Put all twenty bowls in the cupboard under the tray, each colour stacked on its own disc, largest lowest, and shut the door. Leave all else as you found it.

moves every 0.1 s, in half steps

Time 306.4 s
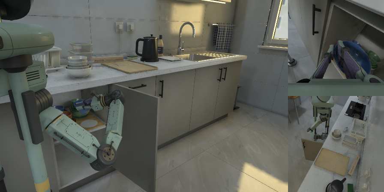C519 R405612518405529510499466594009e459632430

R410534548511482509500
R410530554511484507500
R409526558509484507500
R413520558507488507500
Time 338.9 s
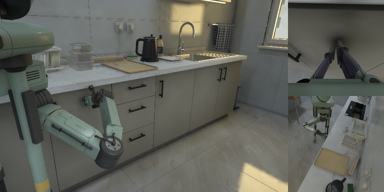C519 R412610532435541564570500571005e471609408

hold
R508498495500500500540
R521494488500500500540
R534492479500500500540
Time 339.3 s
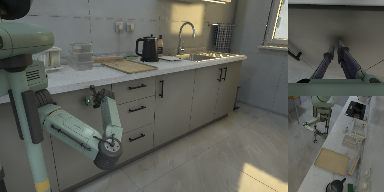C519 R415609530435541564570500571013e470609406

R542490474500500500540
R544490472500500500540
R544490472500500500540
R546488472500500500540
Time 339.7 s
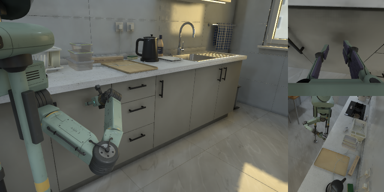C519 R425607524435541564571500571047e468610399

R544490474500498500540
R534492479500498500540
R525494484500500500540
R513496491500500500540
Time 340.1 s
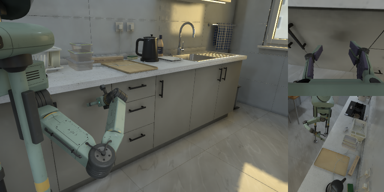C519 R431605519435541564570500571083e466610395

R504500498500500500540
R500500502500500500533
hold
hold
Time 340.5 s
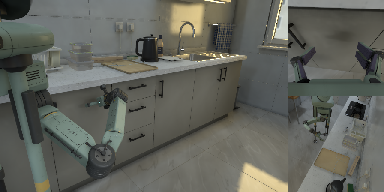C519 R432605520435541564570500571118e466610395

hold
hold
hold
hold
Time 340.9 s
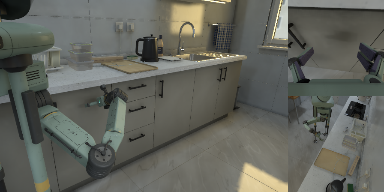C519 R432605520435541564570500571120e466610395

hold
hold
hold
hold
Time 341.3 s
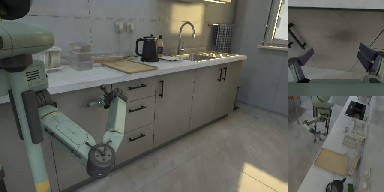C519 R432605520435541564570500571120e466610395

done
